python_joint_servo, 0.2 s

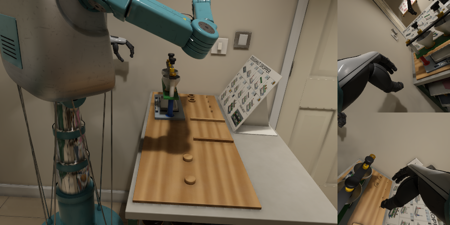R joints 56 44 -46 102 61 -74 11, 520 -205 306, 0 0 -100, 85 53 0, 70, tips 15 4 125, 21 89 126, 4 89 126. L joints 4 43 -25 126 20 -44 23, 438 181 213, 38 -18 -91, -82 39 -42, 39, tips 15 -20 125, 21 -73 126, 4 -74 125. Torso joints 489. Base. Camera -442 -932 532, 68 61 -41, 69 -72 7
right.servo_j([0.982, 0.772, -0.804, 1.774, 1.061, -1.298, 0.196])
right.gripper.move(0.070)
right.move_thumb(0.015, 0.004, 0.125)
right.move_index(0.021, 0.089, 0.126)
right.move_middle(0.004, 0.089, 0.126)
left.servo_j([0.073, 0.757, -0.430, 2.198, 0.351, -0.775, 0.407])
left.gripper.move(0.039)
left.move_thumb(0.015, -0.020, 0.125)
left.move_index(0.021, -0.073, 0.126)
left.move_middle(0.004, -0.074, 0.125)
torso.move(0.489)
base.move(0.000, 0.000, 0.000)

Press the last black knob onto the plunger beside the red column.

right.servo_j([0.947, 0.861, -0.759, 1.714, 1.155, -1.249, 0.049])
right.move_thumb(0.015, 0.005, 0.125)
right.move_middle(0.004, 0.088, 0.126)
left.move_index(0.021, -0.074, 0.125)
